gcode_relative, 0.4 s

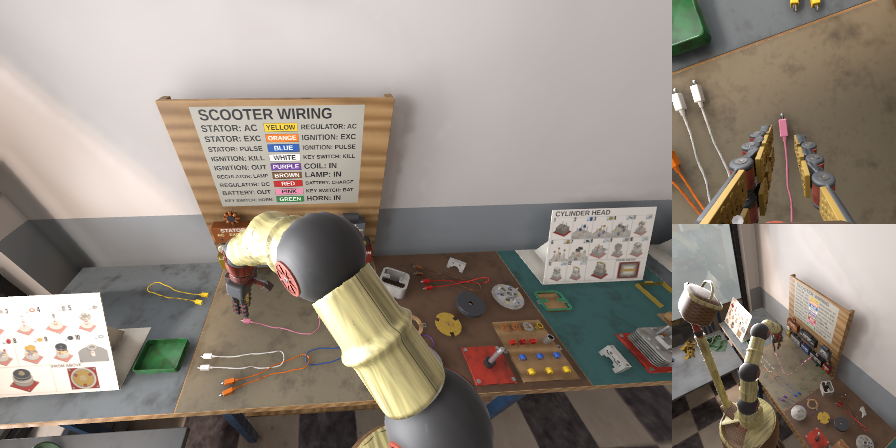R 597 330 103, 10 17 -98, 87 -49 0, 23. Base. Camera 59 172 863, 73 -21 -65, -27 -96 0

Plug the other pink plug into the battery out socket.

G91 G1 X-1.4 Y-0.7 Z-58.7 A-0.1 B0.1 C3.7 S23.4
